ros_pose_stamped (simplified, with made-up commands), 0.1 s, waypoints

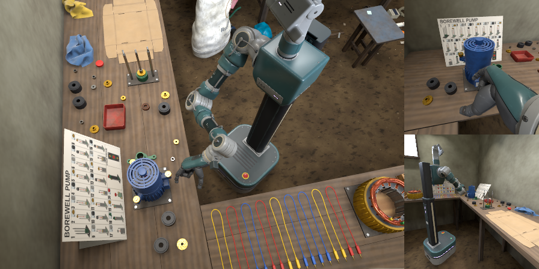R 570 51 972, 50 33 -80, 55 -84 0, 53, tips 15 0 124, 15 93 126, 6 44 74, -10 40 66, -21 39 59. Base. Camera 751 286 2036, -31 -30 -90, -74 68 3
pose: {position: {x: 0.5703, y: 0.0507, z: 0.9720}, orientation: {x: -0.911, y: -0.270, z: -0.299, w: 0.091}}
gripper: {position: 0.0530}
thumb: {thumb_x: 0.0152, thumb_y: 0.0004, thumb_z: 0.1244}
index: {index_x: 0.0151, index_y: 0.0930, index_z: 0.1257}
middle: {middle_x: 0.0059, middle_y: 0.0439, middle_z: 0.0744}
ring: {ring_x: -0.0098, ring_y: 0.0401, ring_z: 0.0663}
little: {little_x: -0.0210, little_y: 0.0386, little_z: 0.0592}
base: {forward: 0.0000, left: 0.0000, turn_left: 0.000}

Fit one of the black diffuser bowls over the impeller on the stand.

pose: {position: {x: 0.6223, y: 0.0728, z: 0.9247}, orientation: {x: -0.916, y: -0.249, z: -0.304, w: 0.084}}
gripper: {position: 0.0527}
thumb: {thumb_x: 0.0151, thumb_y: 0.0003, thumb_z: 0.1244}
index: {index_x: 0.0151, index_y: 0.0932, index_z: 0.1256}
middle: {middle_x: 0.0067, middle_y: 0.0439, middle_z: 0.0739}
ring: {ring_x: -0.0099, ring_y: 0.0403, ring_z: 0.0661}
little: {little_x: -0.0208, little_y: 0.0386, little_z: 0.0592}
base: {forward: 0.0000, left: -0.0001, turn_left: -0.001}
